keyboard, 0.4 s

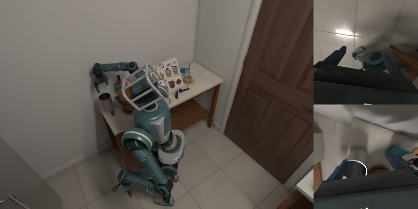R -540 1005 1344, -1 100 0, 47 1 88, 110. L -295 1388 605, -2 100 3, -47 -4 88, 110. Base. Camera 1939, -4 68 74, 100 6 0

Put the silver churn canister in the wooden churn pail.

R> d4 s12
